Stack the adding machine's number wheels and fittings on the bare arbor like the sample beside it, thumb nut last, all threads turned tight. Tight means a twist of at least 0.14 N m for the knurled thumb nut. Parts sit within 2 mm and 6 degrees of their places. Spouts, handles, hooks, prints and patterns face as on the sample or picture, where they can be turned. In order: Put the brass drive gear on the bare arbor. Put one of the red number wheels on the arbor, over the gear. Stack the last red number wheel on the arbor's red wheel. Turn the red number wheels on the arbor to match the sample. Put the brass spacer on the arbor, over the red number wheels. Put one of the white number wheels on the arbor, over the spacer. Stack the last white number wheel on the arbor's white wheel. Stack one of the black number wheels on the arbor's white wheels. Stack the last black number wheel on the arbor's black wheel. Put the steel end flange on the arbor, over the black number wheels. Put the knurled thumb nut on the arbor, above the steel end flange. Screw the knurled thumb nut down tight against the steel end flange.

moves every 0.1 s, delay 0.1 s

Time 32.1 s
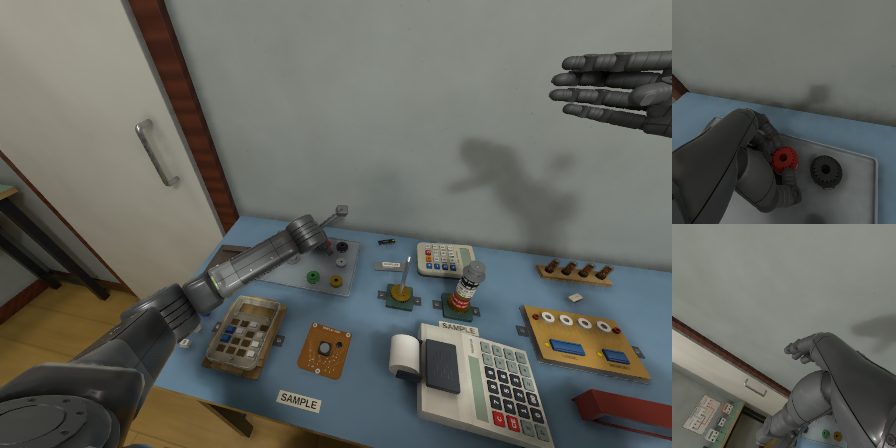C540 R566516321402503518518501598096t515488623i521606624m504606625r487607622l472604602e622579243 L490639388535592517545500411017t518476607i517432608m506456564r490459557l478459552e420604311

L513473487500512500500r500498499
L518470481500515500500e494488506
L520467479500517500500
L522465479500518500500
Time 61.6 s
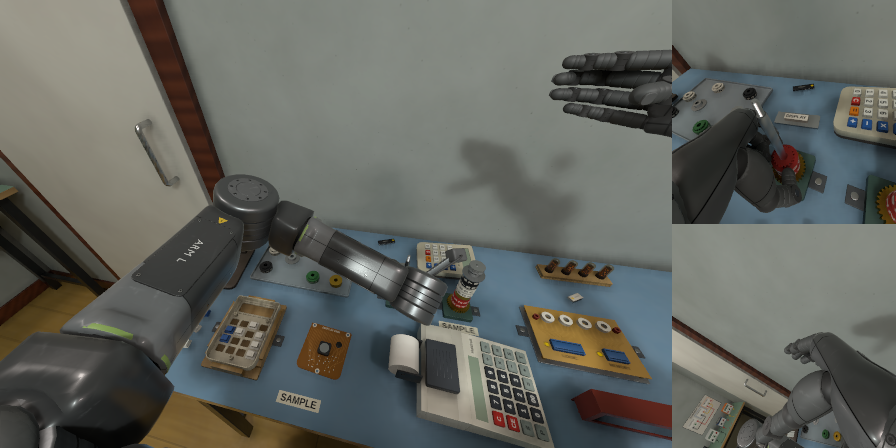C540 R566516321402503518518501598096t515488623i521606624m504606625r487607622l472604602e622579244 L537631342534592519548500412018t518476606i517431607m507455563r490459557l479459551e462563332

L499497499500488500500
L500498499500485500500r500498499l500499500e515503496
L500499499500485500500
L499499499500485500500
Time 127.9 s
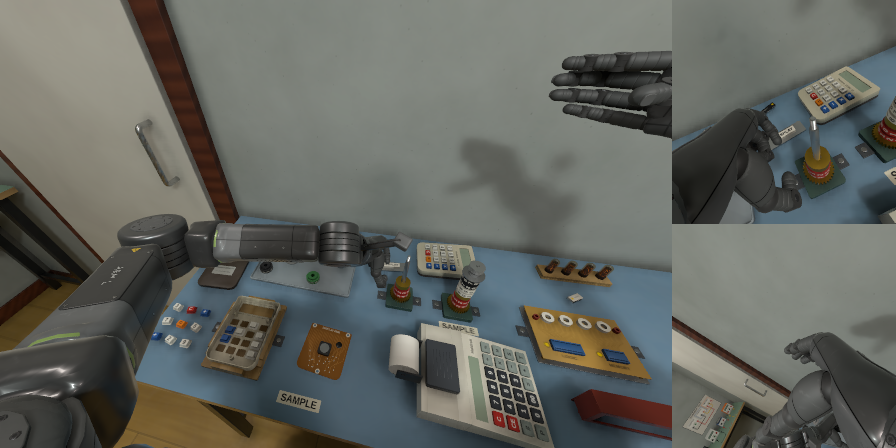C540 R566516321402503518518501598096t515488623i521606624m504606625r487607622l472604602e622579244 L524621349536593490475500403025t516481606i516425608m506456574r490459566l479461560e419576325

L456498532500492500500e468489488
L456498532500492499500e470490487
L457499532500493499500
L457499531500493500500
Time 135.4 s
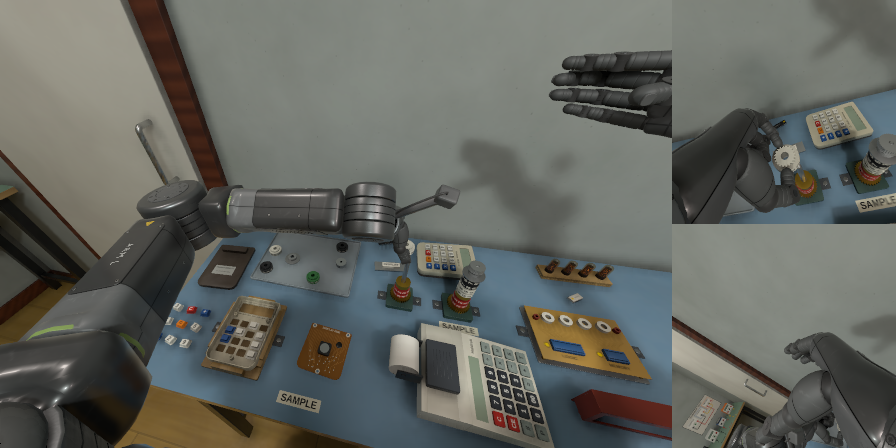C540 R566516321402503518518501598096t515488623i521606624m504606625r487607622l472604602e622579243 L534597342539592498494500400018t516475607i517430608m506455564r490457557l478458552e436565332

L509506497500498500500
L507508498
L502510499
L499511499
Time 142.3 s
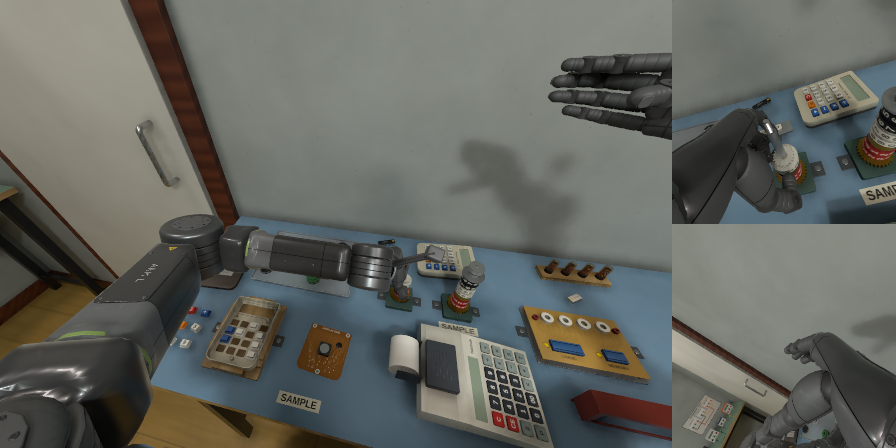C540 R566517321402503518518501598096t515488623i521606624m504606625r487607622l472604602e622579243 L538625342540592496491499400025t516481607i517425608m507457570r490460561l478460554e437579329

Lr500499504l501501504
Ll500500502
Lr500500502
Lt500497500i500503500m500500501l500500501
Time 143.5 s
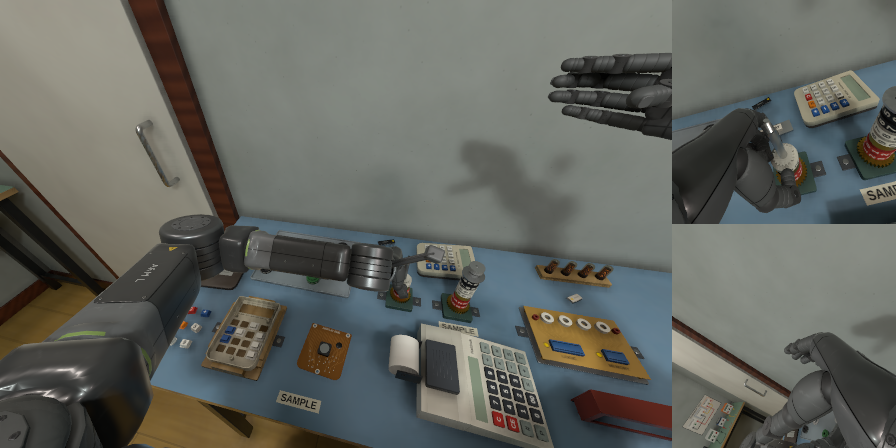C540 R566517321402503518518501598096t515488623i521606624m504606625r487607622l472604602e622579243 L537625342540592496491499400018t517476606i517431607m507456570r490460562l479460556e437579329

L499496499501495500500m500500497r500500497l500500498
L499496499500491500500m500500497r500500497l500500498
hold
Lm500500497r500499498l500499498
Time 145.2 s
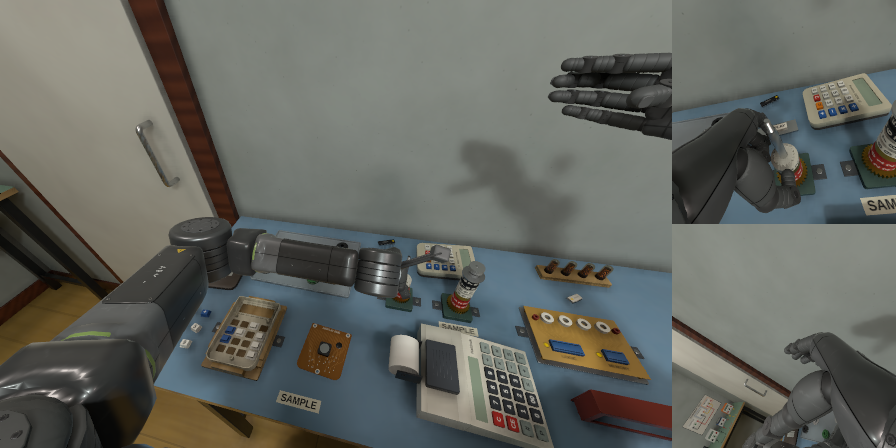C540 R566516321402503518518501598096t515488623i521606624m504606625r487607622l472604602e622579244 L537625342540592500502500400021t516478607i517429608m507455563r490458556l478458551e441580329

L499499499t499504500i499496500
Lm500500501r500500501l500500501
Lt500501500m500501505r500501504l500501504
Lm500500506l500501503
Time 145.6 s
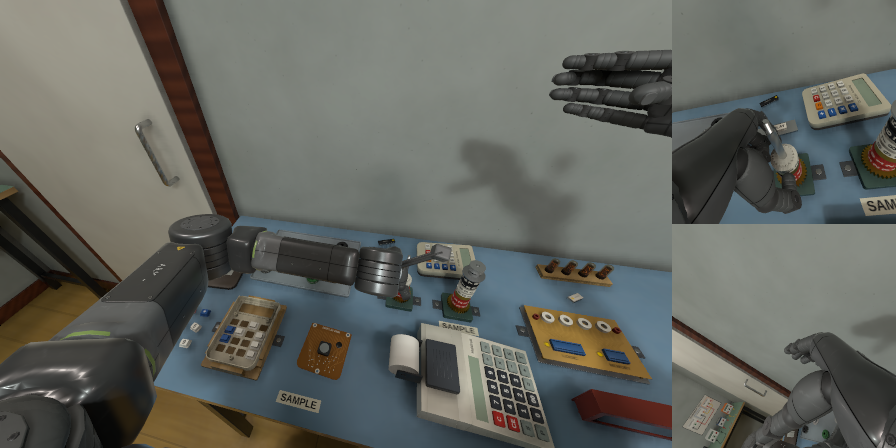C540 R566516321402503518518501598096t515488623i521606624m504606625r487607622l472604602e622579244 L537625342540592501502500400026t516482607i516425608m507456565r490458558l478459553e441579329

Lm500500506r500501507l501502505
Lm500500506l500500503
Lm500501505r500500504l500500503
Lr500500502
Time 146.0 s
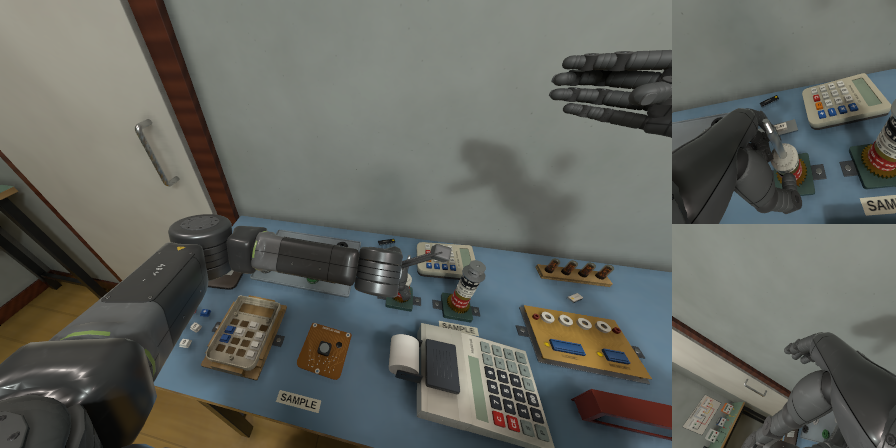C540 R566516321402503518518501598096t515488623i521606624m504606625r487607622l472604602e622579243 L537625342540592500502500400026t516481607i516425608m507456572r490460564l478460557e441579329

hold
L497497499l501500501
L491491499
L482485500l500501501
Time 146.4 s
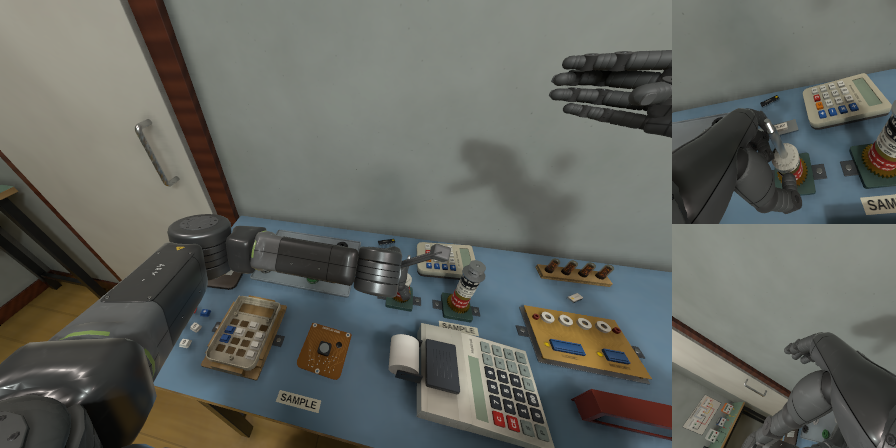C540 R566516321402503518518501598096t515488623i521606624m504606625r487607622l472604602e622579243 L536623341540592500502500400026t516481607i516425608m507457574r490460566l479460559e439579330

L472485505500499500500l500501501
L465489510500498500500e466489496
L459495516500497500500e461488493
L455498520500497501500
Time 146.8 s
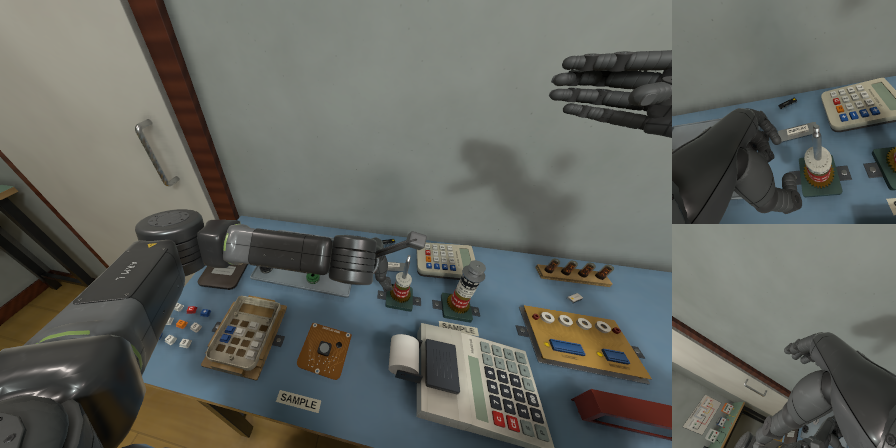C540 R566516321402503518518501598096t515488623i521606624m504606625r487607622l472604602e622579244 L523619346539592502505500400026t516481607i516425608m507457574r490460566l478461559e426575328

L454499521500497501500
L454499521500497501500
L454499520500497501500
L454499521500497500500e463489480
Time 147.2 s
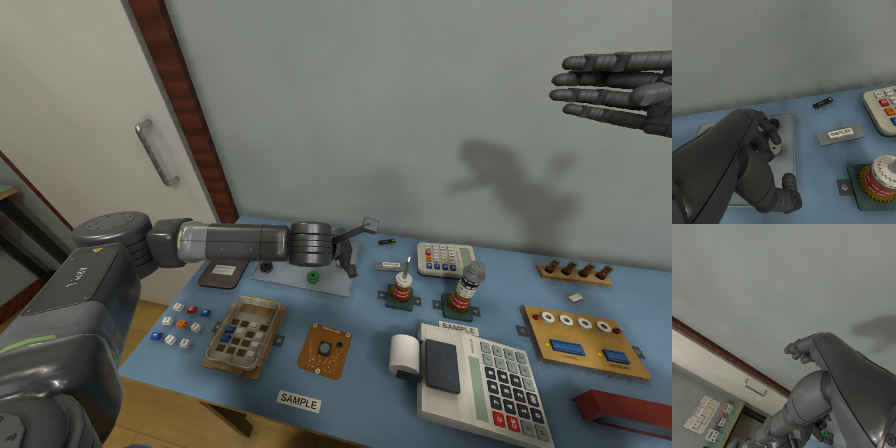C540 R566516321402503518518501598096t515488623i521606624m504606625r487607622l472604602e622579243 L503619355538592503509500400026t516481607i516425608m507457574r490460566l478461560e408572321

L454499521500497500500e467487480
L454499521500496501500
L454499520500496501500
L454499521500497500500
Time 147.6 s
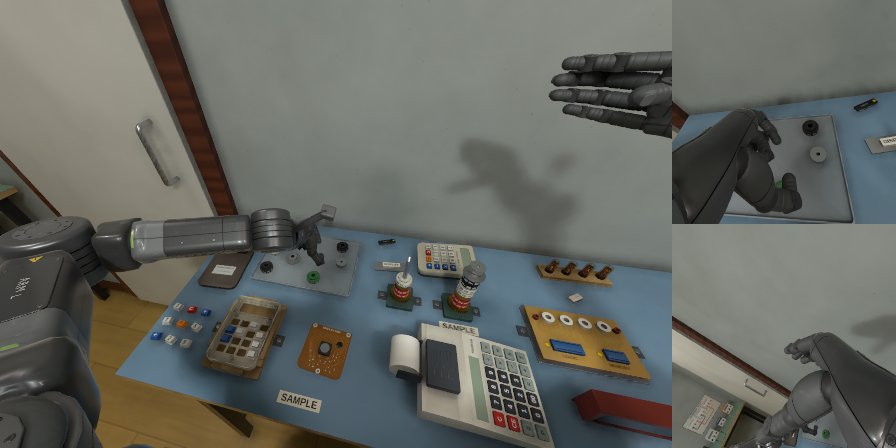C540 R566516321402503518518501598096t515488623i521606624m504606625r487607622l472604602e623579244 L484619365537593505514500401026t516481607i516425608m507457574r490460566l478461560e394567313

L455500520500497500500
L456502520500496501500
L456507520500496501500
L458513519500497501500
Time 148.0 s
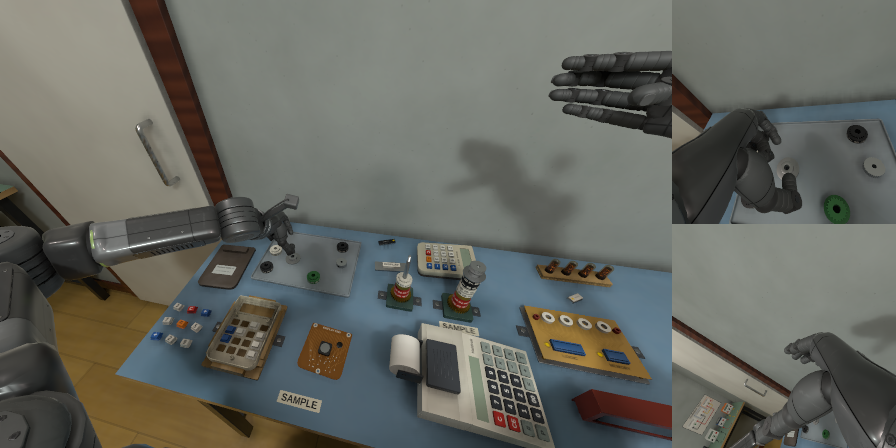C540 R566516321402503518518501598096t515488623i521606624m504606625r487607622l472604602e623579244 L465621374536593507519499402026t516481607i516425608m507457574r490460566l478461560e386564304

L461521518500497501500
L467526515500497501500
L475524511501497500500e498501497
L483517507501498500500e499499499
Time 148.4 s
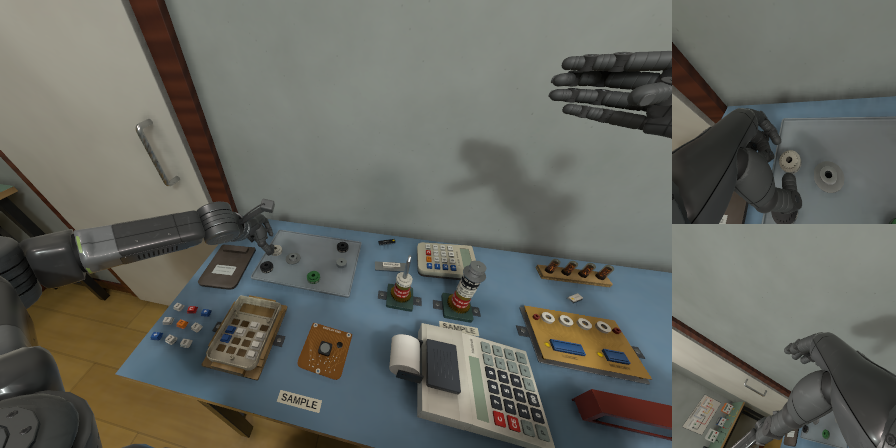C540 R566516321402503518518501598096t515488623i521606624m504606625r487607622l472604602e623579243 L450632382536593508523500403026t516481607i516425608m507457574r490460566l478461560e384565301

L491507503
L498502500
hold
hold
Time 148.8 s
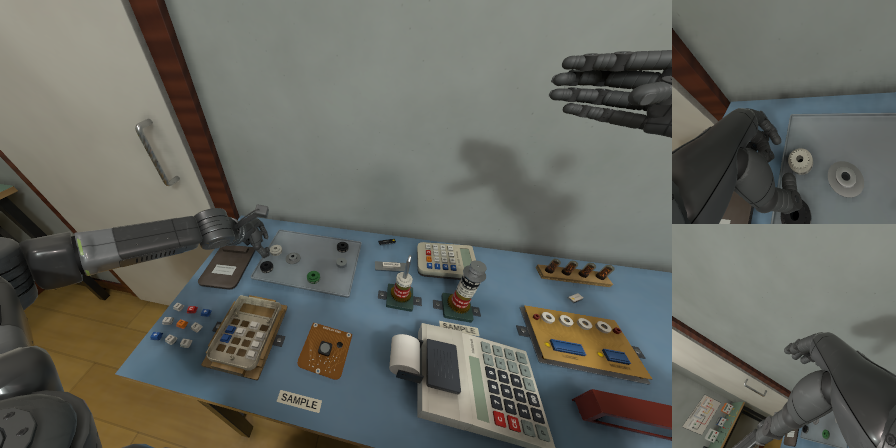C540 R566516321402503518518501598096t515488623i521606624m504606625r487607622l472604602e623579244 L449633382535593509524500403026t516481607i516425608m507457574r490460566l478461560e383565301

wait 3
L501499498
hold
L501498499
hold
hold
L506504501
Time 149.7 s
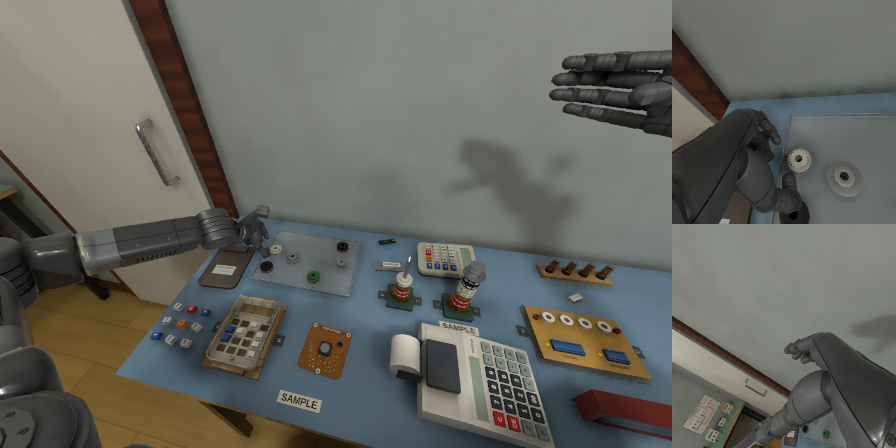C540 R566516321402503518518501598096t515488623i521606624m504606625r487607622l472604602e623579244 L449633382535593509524500403026t516481607i516425608m507457574r490460566l478461560e384565301

L510509504
L510512504
L507511502
L504510500
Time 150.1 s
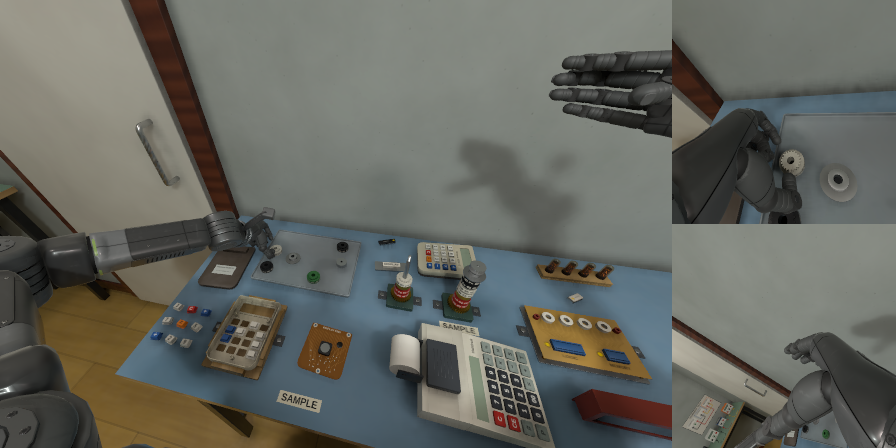C540 R566516321402503518518501598096t515488623i521606624m504606625r487607622l472604602e623579243 L452637384535593508524500403026t516481607i516425608m507457574r490460566l478461560e387567304

L501509499
hold
L500501499
hold
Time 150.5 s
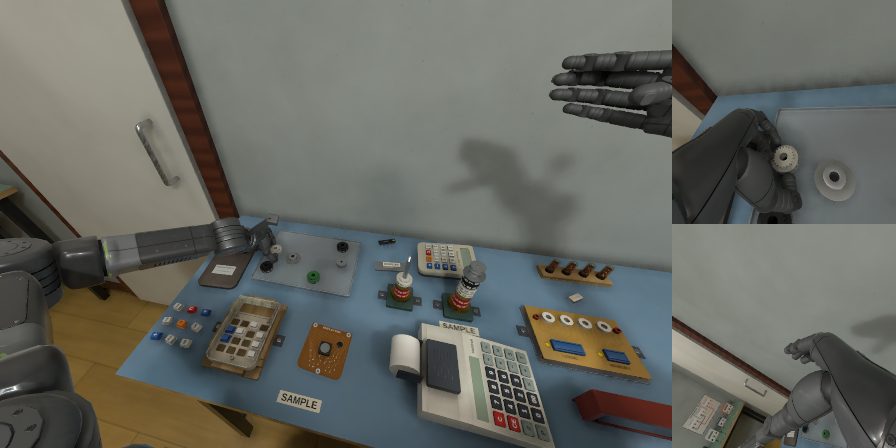C540 R566516321402503518518501598096t515488623i521606624m504606625r487607622l472604602e623579244 L453641384535593509524500403026t516481607i516425608m507457574r490460566l478461560e387569305

Lt501495500i501506500
Lt501489500i501511500
Lt500498499i500502499
Lt500495498i501504497m500500498r500500498l500500498
Lt501491496i502509495m500500497r500500497l501500497
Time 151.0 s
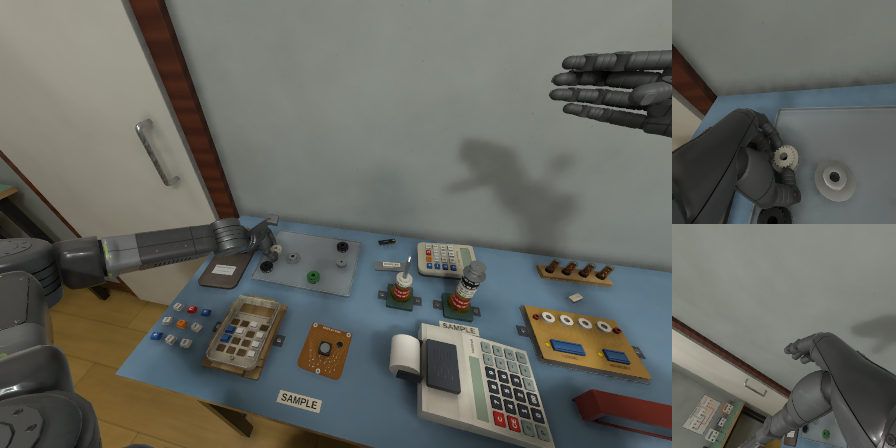C540 R566516321402503518518501598096t515488623i521606624m504606625r487607622l472604602e623579244 L453641384535593509524500403018t517476607i517430608m507457574r490460566l478461559e387569305

Lt501488496i502512495m500500497r500500497
Lm500500497r500500497l501499497
Lt500486495i502514495m500500497r500500497
Lt501486495m500500497r500500497l500500498
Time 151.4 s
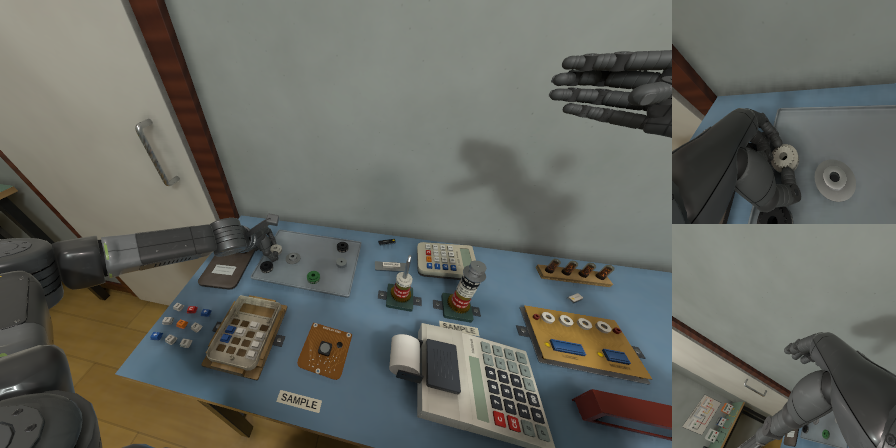C540 R566516321402503518518501598096t515488623i521606624m504606625r487607622l472604602e623579244 L453641384535593509524500403016t517475606i517431607m507456570r490460562l479460555e387569305

Lm500500497r500500497l500500498
Lm500500497l500500498
Lm500500497r500499498l500499498
hold
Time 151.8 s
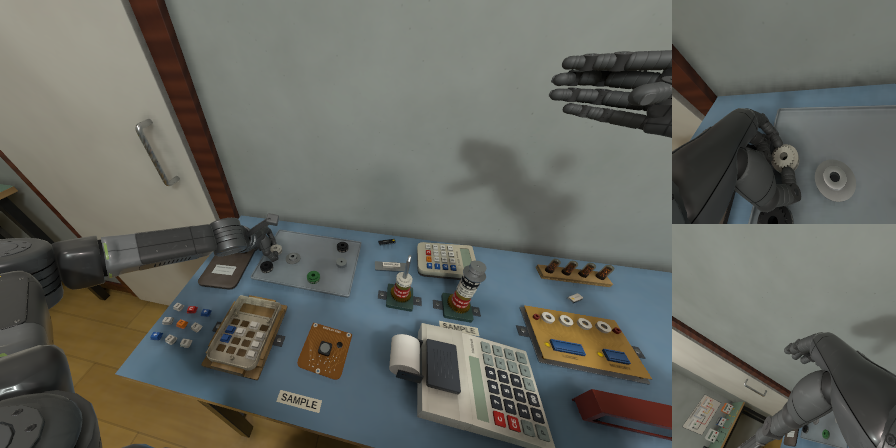C540 R566516321402503518518501598096t515488623i521606624m504606625r487607622l472604602e623579244 L453641384535593509524500403016t518475607i517431608m507456566r490460558l479460553e387569305

Lm500499498r499499498l500499499
hold
L502494499
L503486498m500499499r500498499l500499499
L509478495
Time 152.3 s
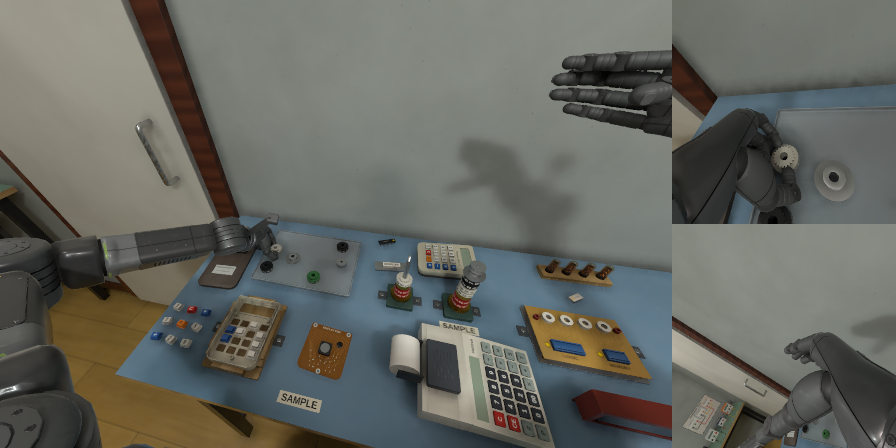C540 R566516321402503518518501598096t515488623i521606624m504606625r487607622l472604602e623579243 L453638384535593509524500403017t518475607i517431608m507455563r490458556l478459551e387568305

L518472490
L527467486
L532463483
L534461482
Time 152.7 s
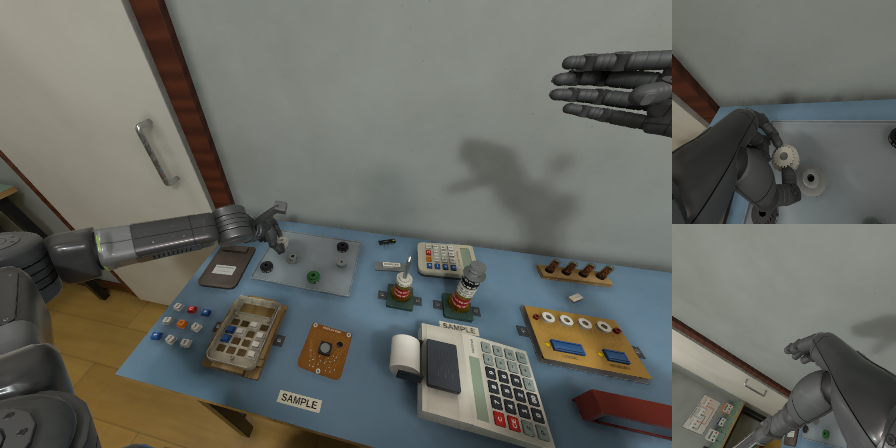C540 R566516321402503518518501598096t515488623i521606624m504606625r487607622l472604602e623579244 L463626379535593509524500403017t518475607i517431608m507455563r490457556l478458551e388566306

L534461481499501500500
L534461482e512491514
L535462482
L537464481
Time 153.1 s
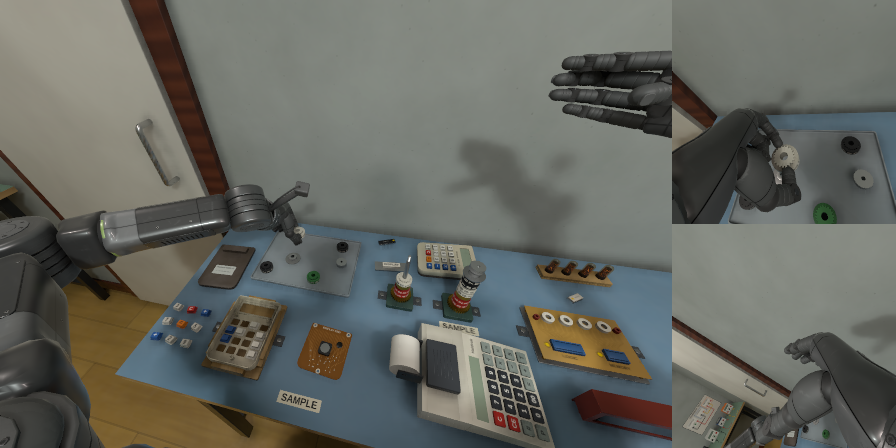C540 R566516321402503518518501598096t515488623i521606624m504606625r487607622l472604602e623579244 L478610371535593508523500403017t518475607i517431608m507455563r490457556l478458551e393563312

L539468479500501500500
L541474477
L544480476e534495524
L546488476e541496525
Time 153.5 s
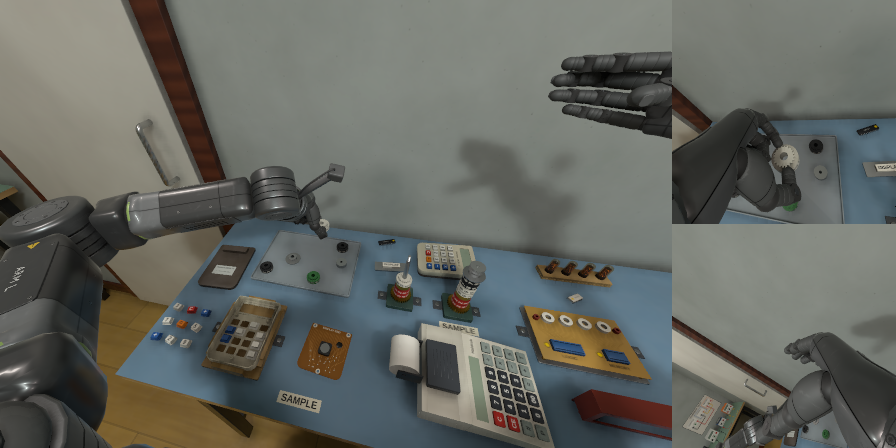C540 R566516321402503518518501598096t515488623i521606624m504606625r487607622l472604602e623579244 L495599362535593508523500403017t518475607i517431608m507455563r490457556l478458551e405562321

L548493475500501500500e544498523
L548497475e547501521
L547498475e550501518
L546500474e551502515
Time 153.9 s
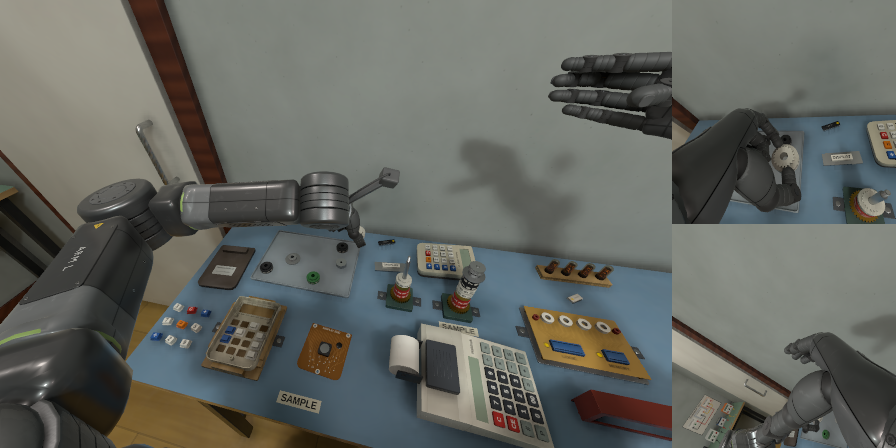C540 R566516321402503518518501598096t515488623i521606624m504606625r487607622l472604602e622579243 L515597351535593508522500402017t518475607i517431608m507455563r490457556l478458551e425561330

L546499475500501500500e551501511
L540499478e545501507
L531499483e536501503
L518499489t500486494
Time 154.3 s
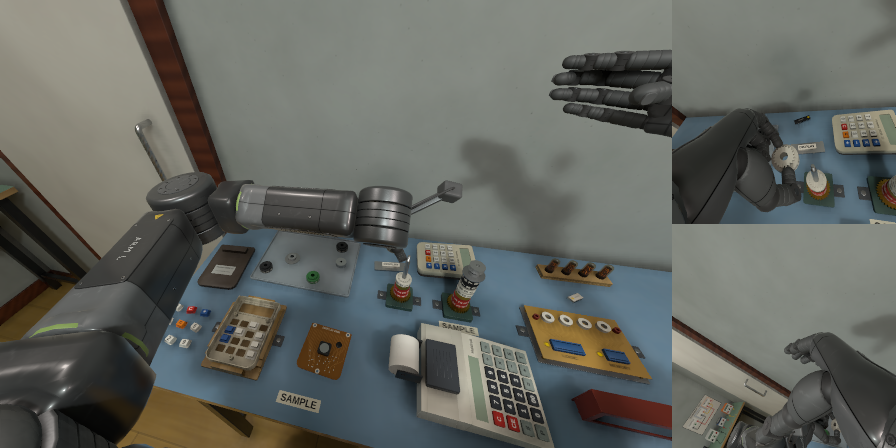C540 R566516321402503518518501598096t515488623i521606624m504606625r487607622l472604602e622579243 L532597342535593507521500402017t518475607i517431608m507455563r490457556l478458551e444562333

L507499495
hold
hold
hold
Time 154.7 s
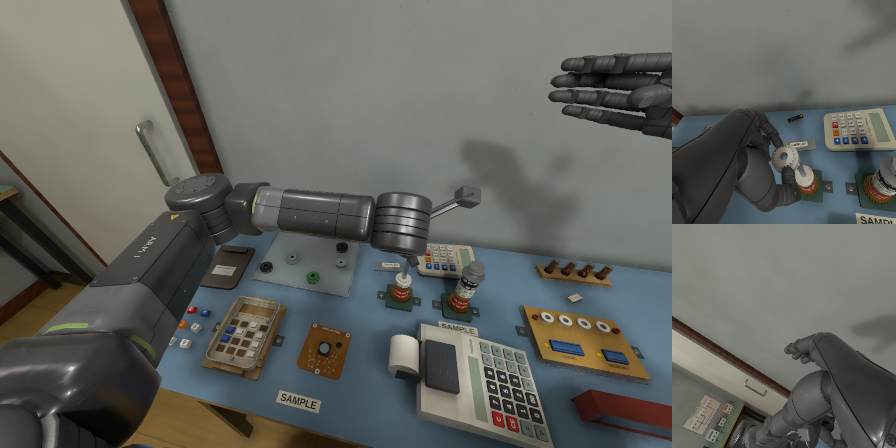C540 R566516321402503518518501598096t515488623i521606624m504606625r487607622l472604602e622579243 L534597341535593507521500402017t518475607i517431608m507455563r490457556l478458551e447562333

hold
hold
L497499500
hold
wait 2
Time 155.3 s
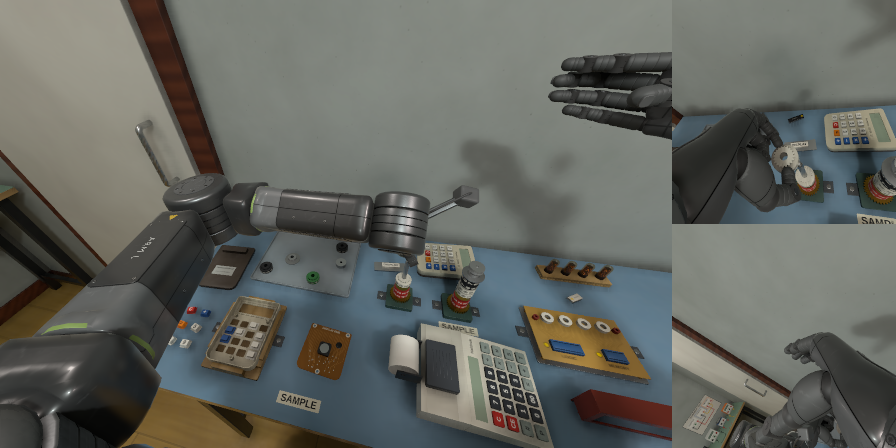C540 R566516321402503518518501598096t515488623i521606624m504606625r487607622l472604602e622579243 L534597341535593507521500402017t518475607i517431608m507455563r490457556l478458551e446562333

L506502501
L511506502500499500500
L509509501
L503510500
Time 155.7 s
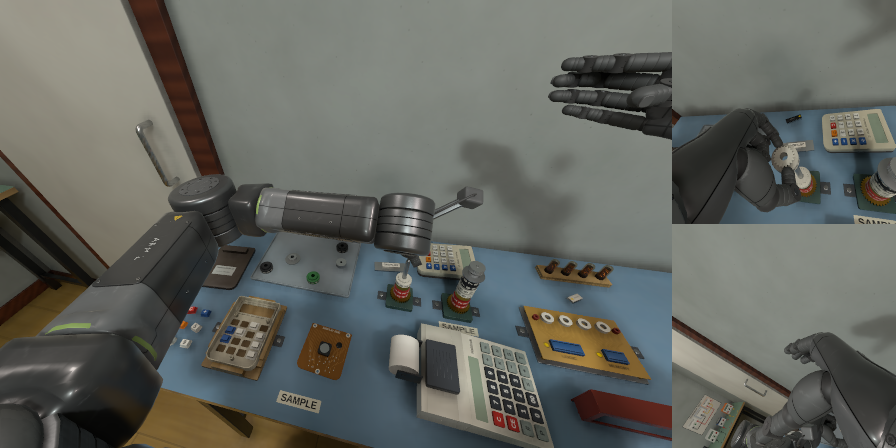C540 R566516321402503518518501598096t515488623i521606624m504606625r487607622l472604602e622579243 L537599342535593507522499402017t518475607i517431608m507455563r490457556l478458551e450563333

L499511499
L498511499
L498512499
L499512500
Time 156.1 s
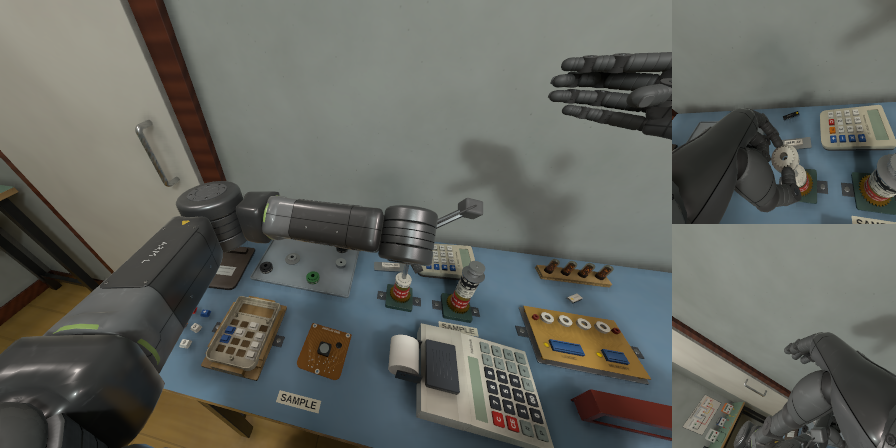C540 R566516321402503518518501598096t515488623i521606624m504606625r487607622l472604602e622579243 L537605342535593507522500402017t518475607i517431608m507455563r490457556l478458551e450567333

L499508499
hold
hold
hold
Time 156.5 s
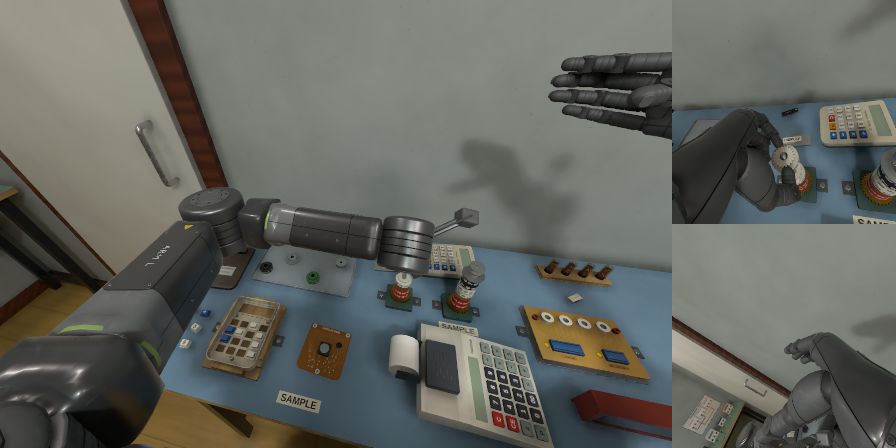C540 R566516321402503518518501598096t515488623i521606624m504606625r487607622l472604602e622579243 L537607341535593507522500402017t518475607i517431608m507455563r490457556l478458551e449568332

L499508500e499501500
L499517500
L499522500
L498523499
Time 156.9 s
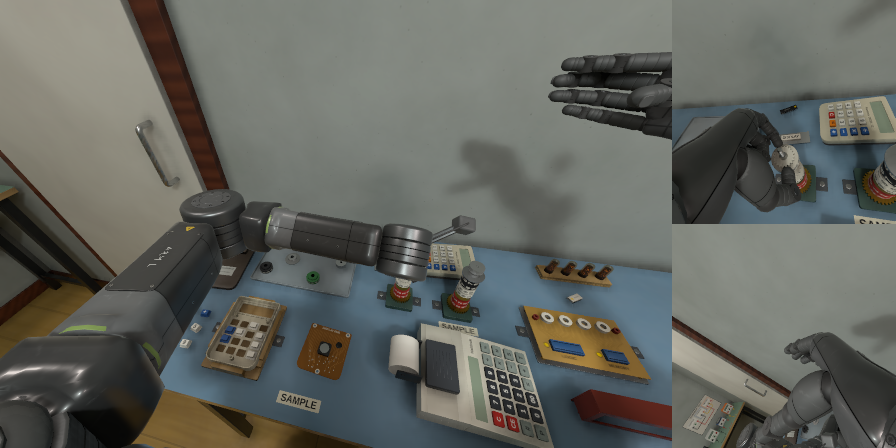C540 R566516321402503518518501598096t515488623i521606624m504606625r487607622l472604602e622579243 L537614342535593507522500402017t517475607i517431608m507455563r490457556l478458551e449570332

L499520499
L499514499
L499507499
Lt499489496i502511496
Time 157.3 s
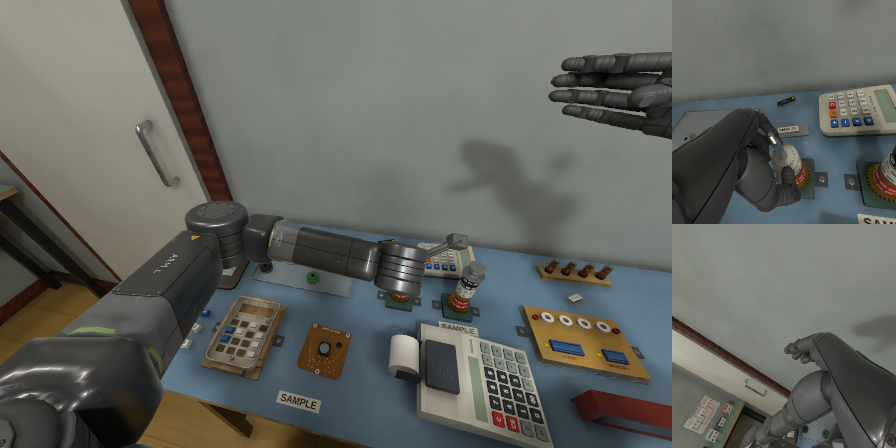C540 R566516321402503518518501598096t515488623i521606624m504606625r487607622l472604602e622579243 L537620342535593507522500402017t518475607i517431608m507455563r490457556l478458551e449574331

Lt500496499i501504499
Lt500501500i500499500
Lt500502500
Lt500503500i499498500
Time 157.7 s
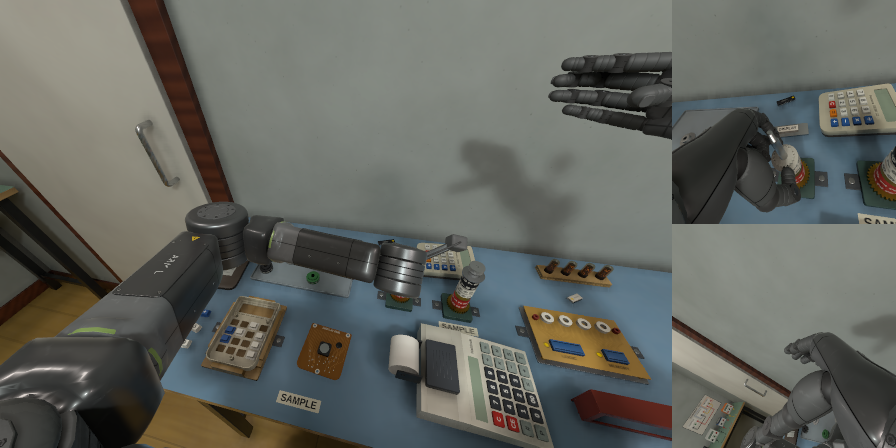C540 R566516321402503518518501598096t515488623i521606624m504606625r487607622l472604602e622579243 L537620341535593507522500402019t517476607i517430608m507455563r490457556l478458551e449574331

Lt500503500i500498499
Lt500504500i500496500
Li500497500m500501504r500501504l500501503
Lt499502500m500502507
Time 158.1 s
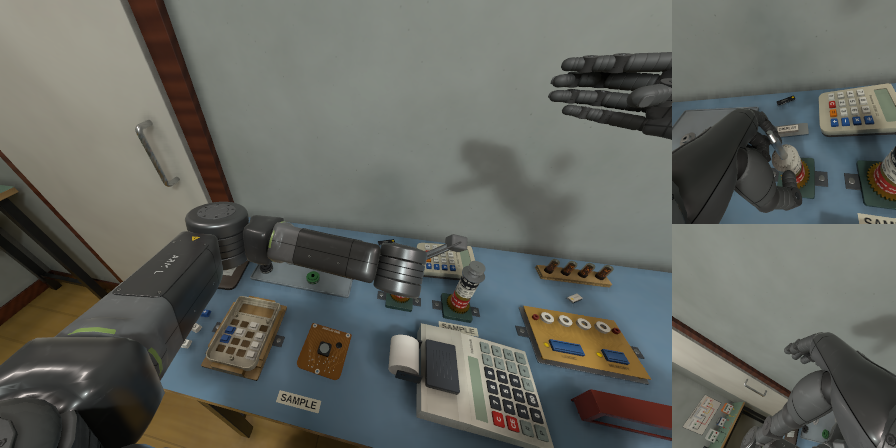C540 R566516321402503518518501598096t515488623i521606624m504606625r487607622l472604602e622579243 L537620341535593507522500402024t517480607i517426608m507455564r490457557l478458551e449574331

Lm500502507r500502507l501502505
Lm500500506l500501503
Lm500500505r500499503l500500503
Lr500500502l500500502
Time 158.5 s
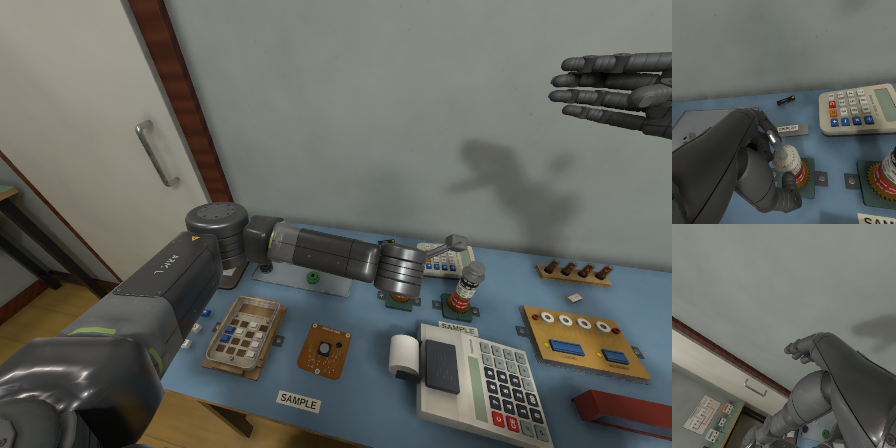C540 R566516321402503518518501598096t515488623i521606624m504606625r487607622l472604602e622579243 L537620341535593507522500402024t516480607i517426608m507457572r490459563l478460556e449574331

Lr500500502
Ll501500501
L497497499r500501501l501500501
L490490498
L482484497500501500500l500501501e483489502
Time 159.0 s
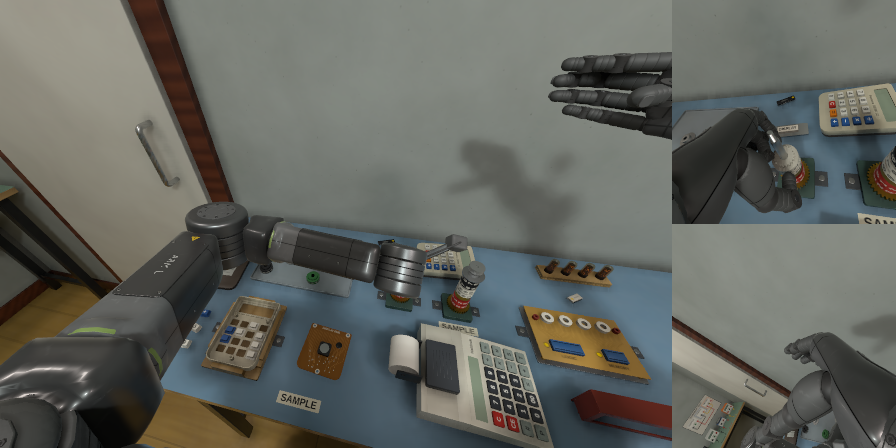C540 R566516321402503518518501598096t515488623i521606624m504606625r487607622l472604602e622579243 L537620341535593507522499402024t516481607i517426608m507457574r490460566l479460558e447574331

L476485500500506500500e471487501
L473491505500511500500t500501500i500499500e460490498
L472496509500516500500e452492494
L471498512500518500500e449493490
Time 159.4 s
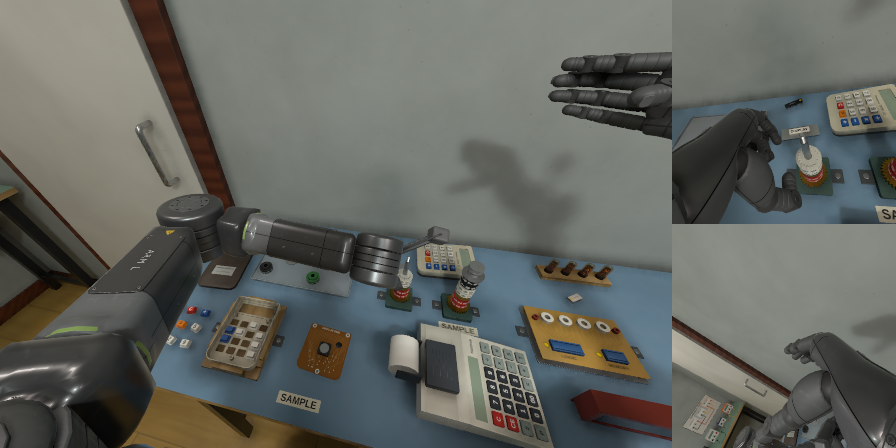C540 R566516321402503518518501598096t515488623i521606624m504606625r487607622l472604602e622579244 L527615342536593504511500401025t516481607i517425608m507457574r490460566l478461559e432569331

L472499512500519500500e451493487
L473499512500520499500e454493484
L476500510500520499500e460491484
L477502510500519500500
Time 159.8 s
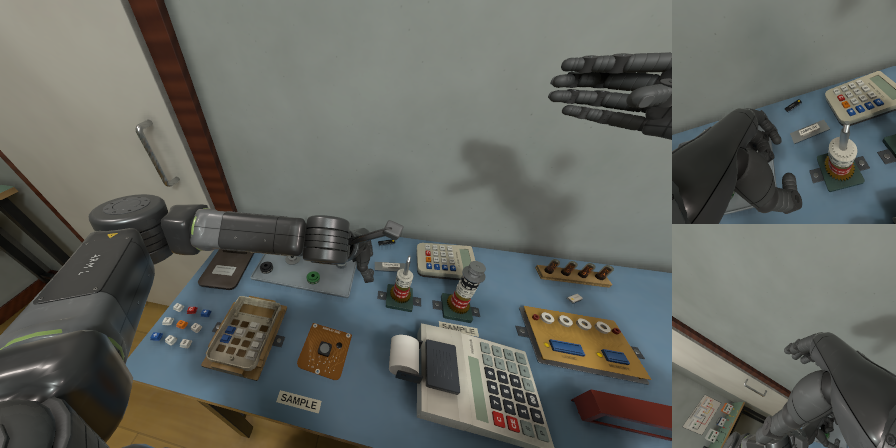C540 R566516321402503518518501598096t515488623i521606624m504606625r487607622l472604602e622579243 L516615347535593493482500402026t516481607i517425608m507457574r490460566l478461559e413566325

L476507511500519500500
L475512511500518500500
L480513509500515500500
L487509506500511500500
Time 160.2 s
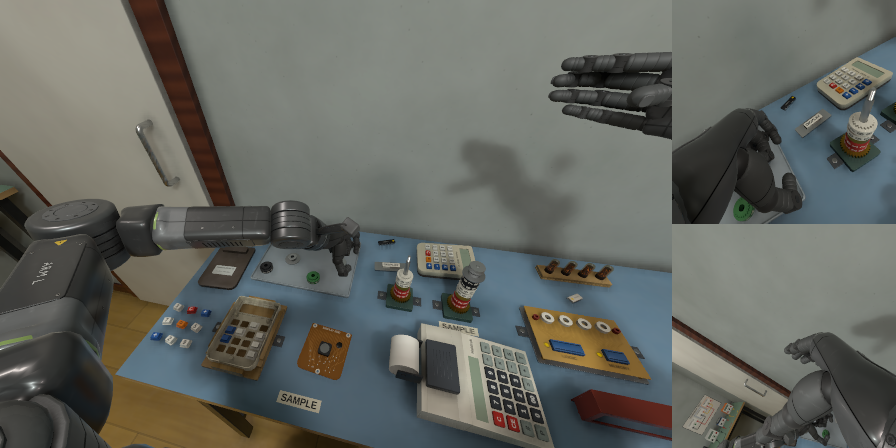C540 R566516321402503518518501598096t515488623i521606624m504606625r487607622l472604602e623579243 L506619352532593484457499410026t516481607i517425608m507457574r490460566l478461559e402564319

L494505502500506500500
hold
hold
hold
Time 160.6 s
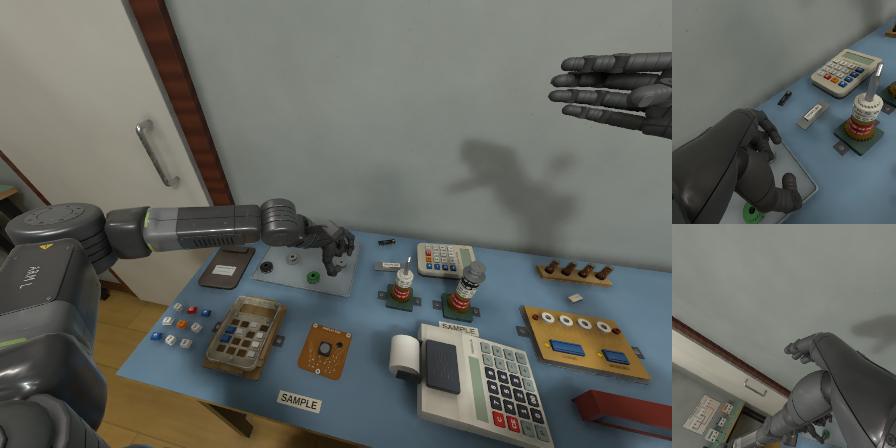C540 R566516321402503518518501598096t515488623i521606624m504606625r487607622l472604602e622579244 L504621353531593482450499413026t516481607i517425608m507457574r490460566l478461559e401564318

hold
hold
hold
L501499499
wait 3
L488499503500504500500
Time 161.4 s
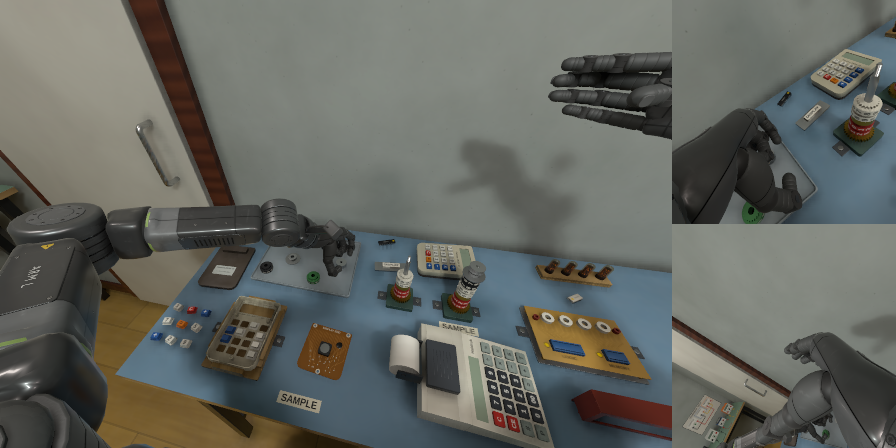C540 R566516321402503518518501598096t515488623i521606624m504606625r487607622l472604602e622579243 L504621353531593482450499413026t516481607i517425608m507457574r490460566l478461559e401564318

L476499507500509500500
L463498511501512500500
L456499513501515500500
L453499515500517500500
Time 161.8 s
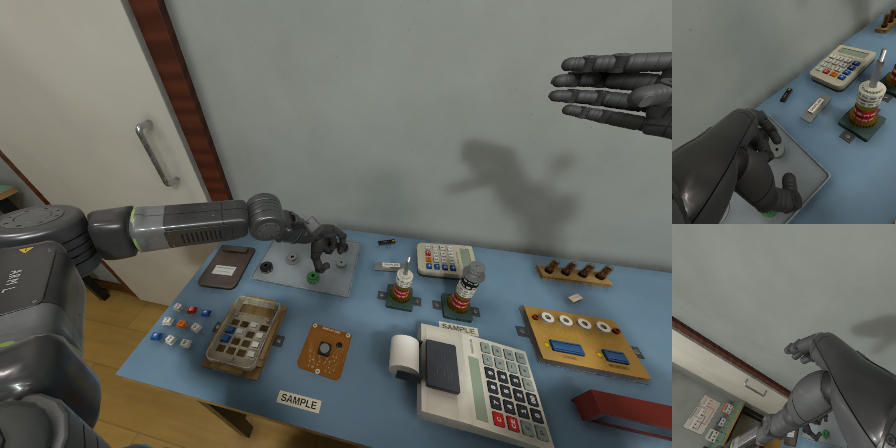C540 R566516321402503518518501598096t515488623i521606624m504606625r487607622l472604602e623579243 L490621357527594477437500423026t516481607i517425608m507457574r490460566l478461559e393562312

L453499516500518500500
L454499514501518500500
L455501513501518500500
L457504513500518500500e501502501
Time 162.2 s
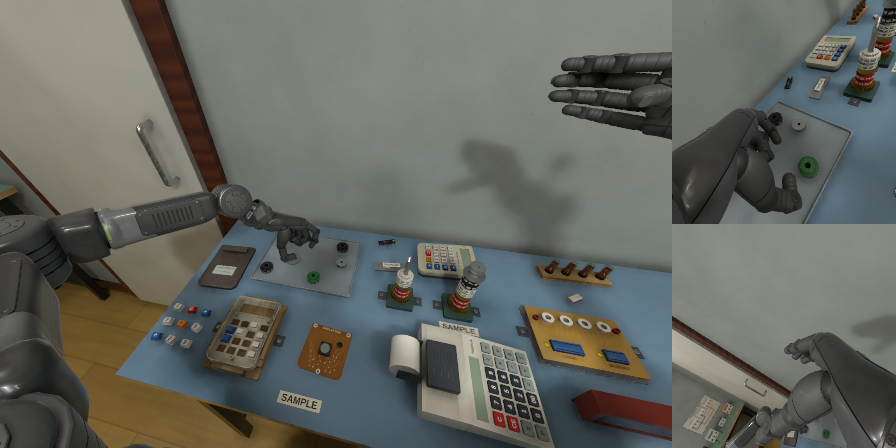C540 R566516321402503518518501598096t515488623i521606624m504606625r487607622l472604602e623579243 L472621363522594472421500438026t516481607i517425608m507457574r490460566l478461559e389563308

L460509512500518500500
L462516512501517501500
L466523510501515501500
L473522508501513500500
